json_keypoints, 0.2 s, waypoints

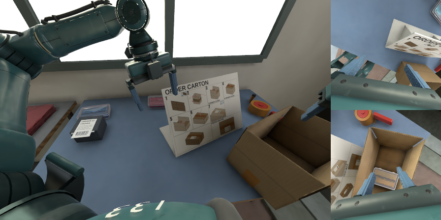R 501 -282 258, 33 -7 -94, -21 -98 0, 60. L 385 174 290, 3 -20 -98, 77 -62 16, 110. Base. Head 23 39. Camera 108 33 493, 72 30 -63, 39 -92 0
{"right": {"points": [461.9, -274.4, 371.1, 509.7, -243.4, 258.1, 492.8, -321.4, 257.8]}, "left": {"points": [380.8, 198.4, 407.2, 435.2, 133.8, 299.9, 334.8, 213.9, 279.6]}, "base": [0.0, 0.0, 0.000], "head": [0.398, 0.679]}

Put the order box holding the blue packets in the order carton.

{"right": {"points": [462.0, -274.0, 371.4, 509.8, -243.1, 258.5, 492.9, -321.1, 258.2]}, "left": {"points": [416.3, 247.5, 424.8, 479.6, 184.9, 321.4, 365.7, 242.9, 298.1]}, "base": [0.0, 0.6, 0.000], "head": [0.395, 0.679]}
